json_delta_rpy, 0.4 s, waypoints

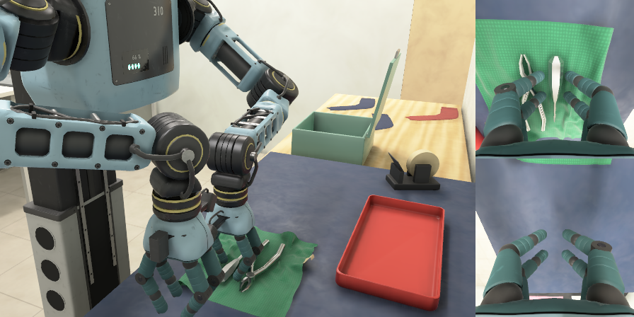R 357 -284 100, 0 0 -100, 100 0 0, 22, tips 19 -19 131, 19 19 131, -19 19 131, -19 -19 131. L 331 -75 18, 0 0 -100, -100 1 0, 29, tips 19 22 131, 19 -23 131, -19 -22 131, -19 23 131. Base. Camera 623 -688 485, -39 85 -35, 91 42 1

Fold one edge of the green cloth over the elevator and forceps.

{"right": {"position": {"x": -26.5, "y": 21.6, "z": -8.6}, "rotation": {"roll": 0.1, "pitch": 0.0, "yaw": 29.4}, "grip": 0.03, "thumb": {"thumb_x": 0.0, "thumb_y": 6.3, "thumb_z": -1.5}, "index": {"index_x": 0.0, "index_y": -10.1, "index_z": -3.0}, "middle": {"middle_x": 0.0, "middle_y": -8.9, "middle_z": -2.1}, "ring": {"ring_x": 0.0, "ring_y": 10.0, "ring_z": -3.2}}, "left": {"position": {"x": -0.5, "y": 1.0, "z": 17.1}, "grip": 0.24, "thumb": {"thumb_x": 0.0, "thumb_y": -0.6, "thumb_z": -0.1}, "index": {"index_x": 0.0, "index_y": 2.3, "index_z": 0.0}, "middle": {"middle_x": 0.0, "middle_y": 0.5, "middle_z": 0.0}, "ring": {"ring_x": 0.0, "ring_y": -1.4, "ring_z": -0.1}}, "base": {"forward": -0.1, "left": 0.1, "turn_left": 0.0}}
